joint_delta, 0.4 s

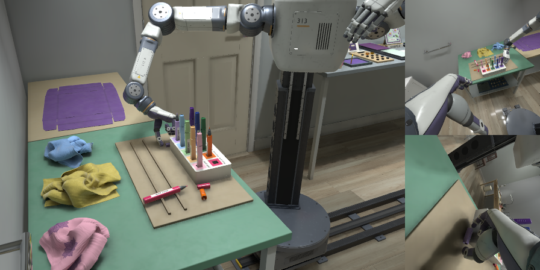R joints 31 93 -78 83 -23 64 8, 323 -510 829, 45 22 -86, -38 92 3, 33, tips 15 14 124, 15 80 125, 7 43 74, -10 40 66, -21 39 59. L joints -34 133 60 113 145 -55 5, 401 79 1254, -31 -16 -94, -60 80 6, 96, tips 15 12 123, 21 -106 124, 4 -106 125, -13 -107 122, -28 -104 102. Torso joints 727. Base. Camera 1503 -284 1456, -89 -8 -45, -9 100 0

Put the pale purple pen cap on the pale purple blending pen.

R497491498490503501493501t500500500i500500500m500500500r500500500l500500499 L500500500500500500500500 B500500500
